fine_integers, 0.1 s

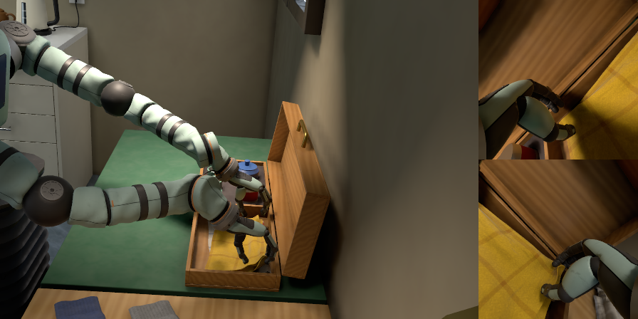R 720 -173 832, 19 0 -98, 98 1 19, 32, tips 13 17 104, 18 61 105, 3 62 105. L 721 31 833, 19 0 -98, -98 -1 -19, 32, tips 13 -17 104, 18 -62 105, 3 -62 105. Base. Camera 630 -1145 1483, 3 92 -40, 100 0 8
72032,-17287,83236,21130,21277,2011,3224,1305,1678,10400,1807,6116,10535,328,6207,10519,72099,3113,83269,-21280,21159,-2037,3215,1269,-1695,10444,1791,-6168,10505,337,-6173,10498,0,0,0

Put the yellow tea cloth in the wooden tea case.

71779,-17371,84332,21125,21275,1992,3229,1315,1689,10402,1786,6112,10536,340,6215,10506,71739,3122,84358,-21269,21176,-2034,3183,1268,-1707,10445,1794,-6147,10502,341,-6193,10508,-5,3,-1
